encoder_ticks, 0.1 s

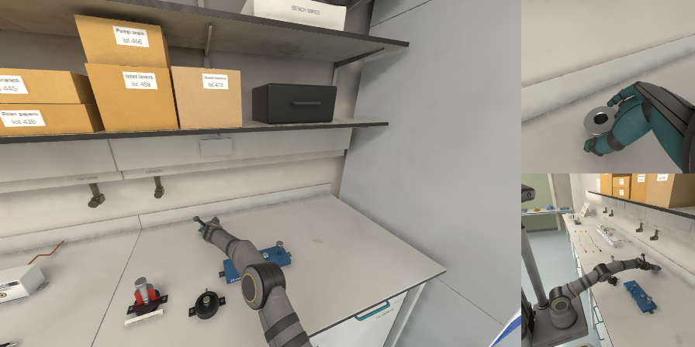R joints -3 63 25 46 101 -25 -49, 786 155 47, 60 54 -59, 67 -75 0, 43, tips 13 2 104, 13 77 105, 5 37 62. Torso joints 489. Base. Camera 28 129 600, 88 -30 -36, -32 -95 0
2014,2766,2335,2573,3197,1769,1486,43,13,2,104,13,77,105,5,37,62,489,0,0,2048

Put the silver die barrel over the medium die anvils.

2013,2767,2335,2572,3197,1769,1488,34,13,8,104,13,73,105,5,37,62,489,0,0,2048
